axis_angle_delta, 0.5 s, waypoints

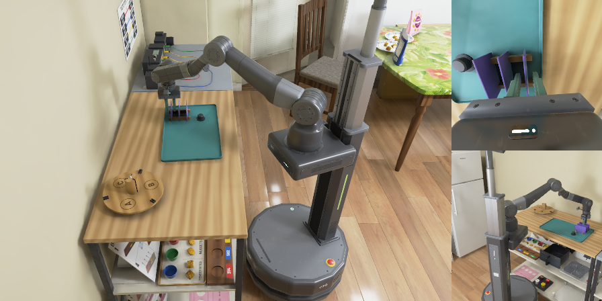R 501 -574 55, 0 1 -100, 96 -29 0, 24. Base. Camera 834 1045 1089, -29 -72 -63, -93 37 0

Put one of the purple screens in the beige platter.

position: 0.0 0.0 0.4; rotation: -0.56 -0.83 -0.04 0.1; gripper: 0.0
base: 0.0 0.0 0.0
